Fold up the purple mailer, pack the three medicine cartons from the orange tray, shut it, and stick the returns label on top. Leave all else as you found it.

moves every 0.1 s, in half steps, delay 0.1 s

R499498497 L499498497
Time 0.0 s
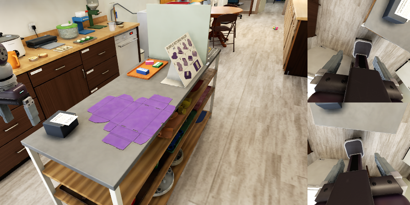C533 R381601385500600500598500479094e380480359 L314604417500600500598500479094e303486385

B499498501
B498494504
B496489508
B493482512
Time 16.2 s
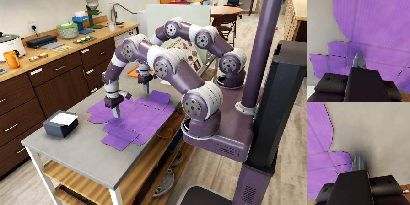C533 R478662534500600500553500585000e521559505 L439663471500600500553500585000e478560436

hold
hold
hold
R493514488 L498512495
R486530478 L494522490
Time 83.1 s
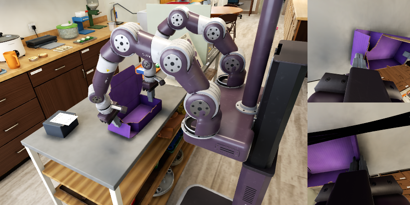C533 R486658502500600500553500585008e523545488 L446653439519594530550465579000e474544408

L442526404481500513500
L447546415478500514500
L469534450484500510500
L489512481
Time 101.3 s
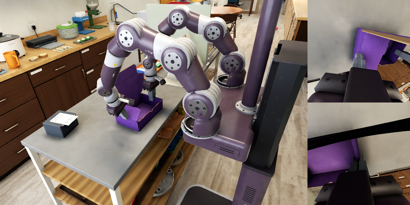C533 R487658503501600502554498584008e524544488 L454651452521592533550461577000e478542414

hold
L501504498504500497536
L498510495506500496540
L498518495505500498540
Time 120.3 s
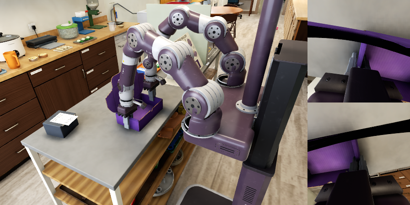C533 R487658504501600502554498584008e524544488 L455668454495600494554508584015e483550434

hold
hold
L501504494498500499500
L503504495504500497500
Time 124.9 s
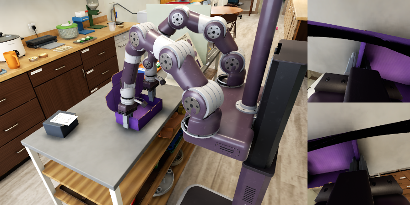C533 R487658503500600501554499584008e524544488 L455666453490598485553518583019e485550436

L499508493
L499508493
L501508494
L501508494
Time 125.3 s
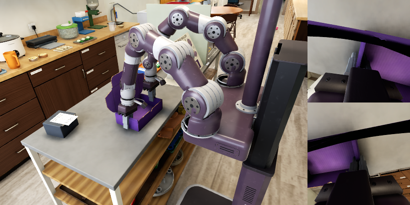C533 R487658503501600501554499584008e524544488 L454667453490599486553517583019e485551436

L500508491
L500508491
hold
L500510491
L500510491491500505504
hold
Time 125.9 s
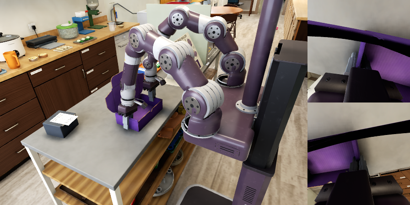C533 R487658503501600501554499584008e524544488 L455668453490598486553517583020e485551436

hold
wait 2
L500510491491500505511
hold
hold
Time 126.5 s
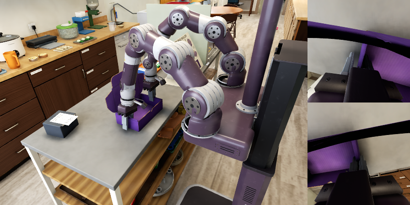C533 R487658503501600502554498584008e524544488 L454668453490598485553519583031e485551437

hold
hold
hold
L504506497
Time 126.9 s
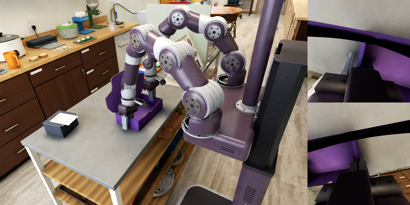C533 R487658503501600502554498584008e524544488 L454668453488598483553521582030e485552437

L504496497
L503486499
L504478500
L504478500
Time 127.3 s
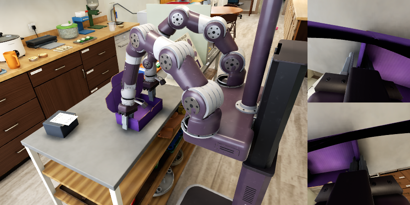C533 R487658503501600501554498584008e524544488 L454667453488598482553521582031e486551437

hold
hold
hold
L501498498500500500517
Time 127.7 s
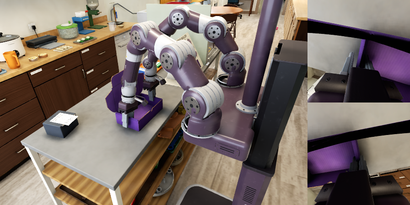C533 R487658503501600501554498584008e524544488 L455664453488598482553522582031e487549437

L501498498
hold
hold
hold
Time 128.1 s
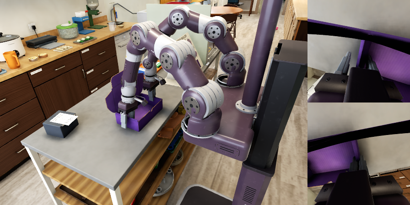C533 R487658503501600502554498584008e524544488 L455664453488598482553521582048e486549436

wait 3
L500496500503498499493
L499492502505498498500
L499494502505500498500
L501496498503500499493
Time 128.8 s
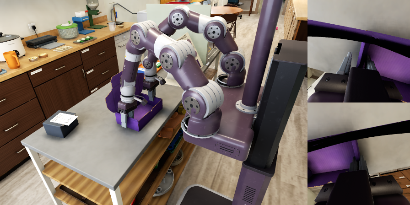C533 R487658503501600502554498584008e524544488 L454663453489598484553519583041e486548436

L501498498500500500500
L501498498500500500493
hold
L502498496500500500493
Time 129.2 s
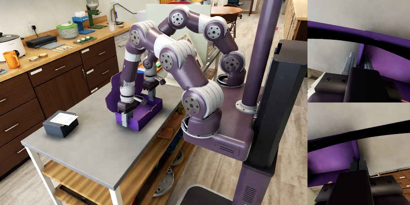C533 R487658503501600501554499584008e524544488 L454663453490598485553518583028e486548435

hold
L500498496497500501493
hold
L500500496497500501493
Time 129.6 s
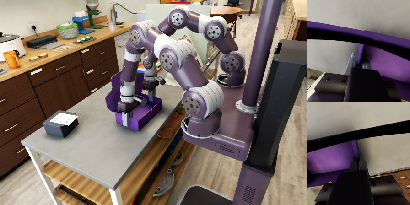C533 R487658503501600501554499584008e524544488 L454663454490598485553518583019e486548435

hold
hold
hold
L501498494496500503493
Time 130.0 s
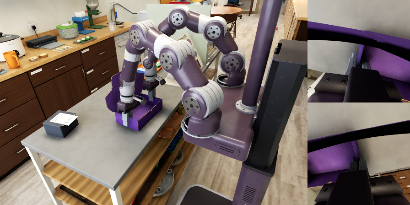C533 R487658503501600501554499584008e524544488 L454663454491599486553517583017e486548435

L501498494496500503504
L500500496
L500504496
L500506496
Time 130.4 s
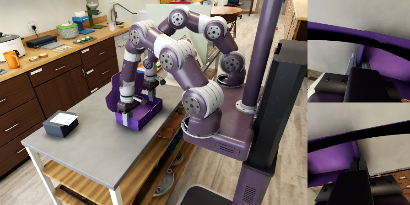C533 R487658503500600501554499584008e524544488 L455663454491599487553516583016e486548435

L501506494
L501508494
L501508494
L501510494
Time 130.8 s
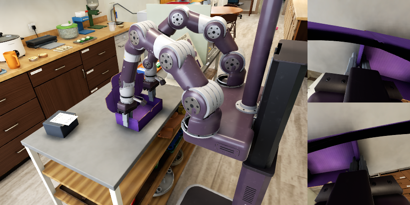C533 R487658503501600501554498584008e524544488 L455664454491599487553515583017e485548435

L499512493
L499514493
L501518494
L501520494
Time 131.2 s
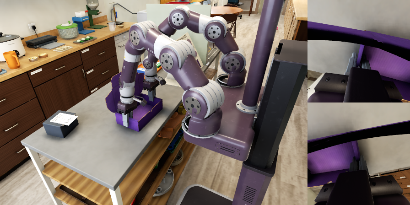C533 R487658503501600501554499584008e524544488 L455664454491599487554515583017e485548435

L501522494
L499524493
L499526493
L499528493
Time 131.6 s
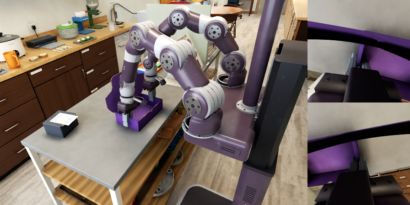C533 R487658503501600501554498584008e524544488 L455664454491599487554515583017e485549435

L501530494
L501532494
hold
hold
L500530491490498502505
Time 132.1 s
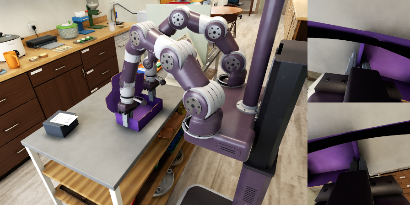C533 R487658503501600501554498584008e524545488 L455664454491599488553515583017e485549435

L498530490489498504500
L497530488488500506500
L497530488488500506505
L497530488488498506500
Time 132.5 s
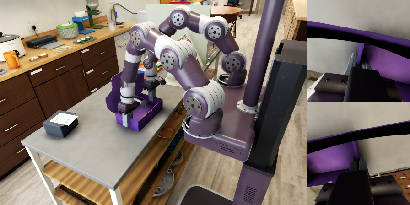C533 R487658503501600501554499584008e524545488 L454665454489598486553518583019e485549436

L495530487489498504505
L497532488
L497532488490500502505
hold
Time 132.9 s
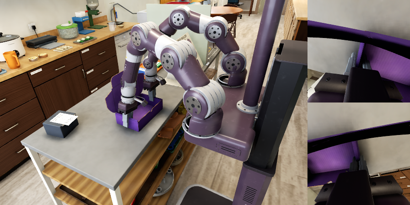C533 R487658503501600501554499584008e524544488 L454665454488598484553520583020e486550436

L497530488492498503505
hold
hold
L500522491494500499500
L501514494496500498500
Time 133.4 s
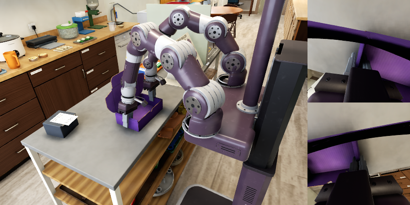C533 R487658503501600501554499584008e524544488 L454665454488598484553520583020e486550437

L503506495496498498500
L503500495496498498510
L501498494496500498505
L503496495
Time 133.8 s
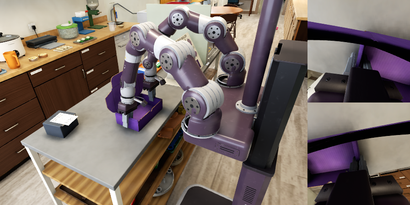C533 R487658504501600501554498584008e524544488 L454665454490598485553518583030e486549436

L502486496
L502478496500500500497
L503472499506500496500
L502470501512500494496
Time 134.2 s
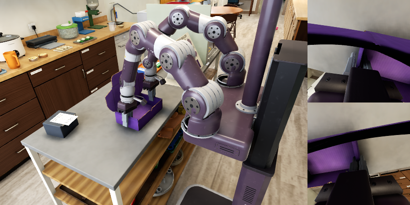C533 R487657503500600500553500584008e524544488 L454663453490598485553518583022e486548435

L502470501513500491500
L503474499514500489496
L502484501513500491500
L501490503512500493500
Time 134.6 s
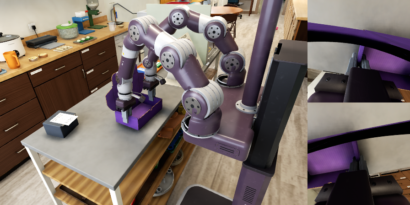C533 R487657503500600500554500584009e525544488 L455658454496600494554507584016e486543431

L502494501
L501496498503500499500
hold
hold
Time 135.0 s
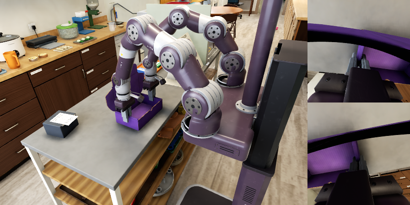C533 R487657503500600501554499584008e524544488 L455657454500600500554500584015e485542429

L501496498500500500495
hold
hold
L500496496499500502497
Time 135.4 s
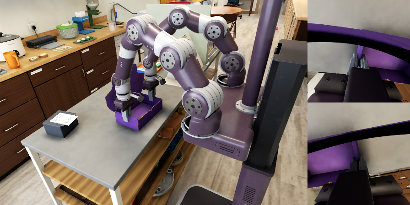C533 R487657503500600501554499584008e524544488 L455657455500600500554500584011e485542429

hold
hold
hold
L501496498500500500497
hold
